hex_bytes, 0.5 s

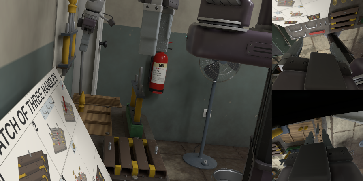R -201 153 1315, -15 99 0, -9 -1 100, 32. L 41 50 592, -1 100 0, 29 0 96, 94. Camera 386, 3 23 97, 99 -13 0

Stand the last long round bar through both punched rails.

7D07F29F08077F57E4A8B804800801800800800000
